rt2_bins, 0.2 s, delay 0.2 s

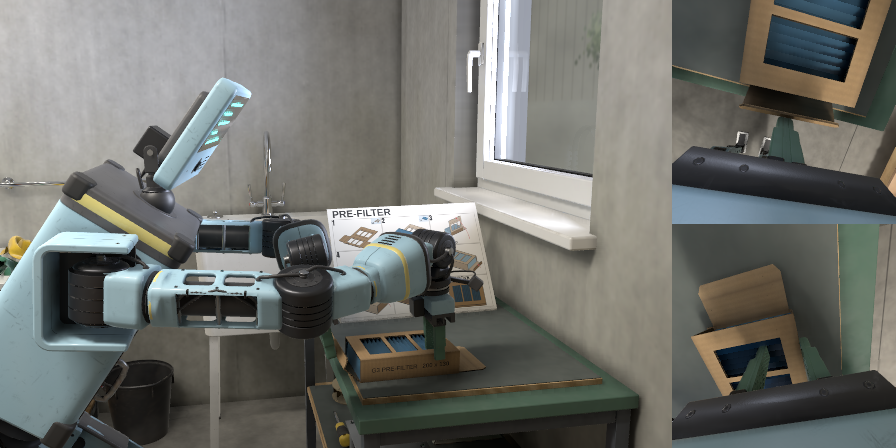R 690 -149 825, 6 5 -100, 4 -100 -5, 43. L 485 -104 815, 21 1 -98, 4 -100 0, 0. Base. Camera 311 -1313 1294, 15 97 -17, 99 -16 -1

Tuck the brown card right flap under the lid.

0 128 128 128 128 128 128 169 132 128 129 129 117 128 255 128 128 128
